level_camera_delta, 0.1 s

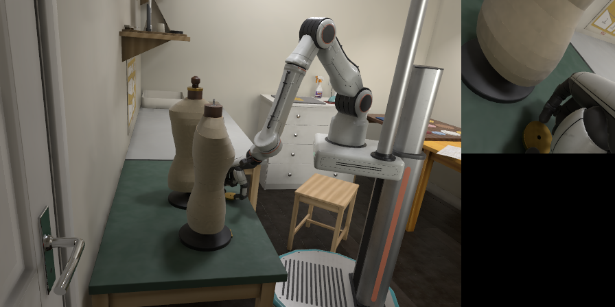R 45 594 1230, -1 100 1, -74 -1 67, 27, tips 23 33 157, 23 100 159, 9 63 95, -14 59 85, -31 58 77. Base. Camera 608, 3 32 95, 100 -8 0

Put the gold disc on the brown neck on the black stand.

R503459491500499500485t501509497i502490497m500500499r500500499l500500499 B500500500
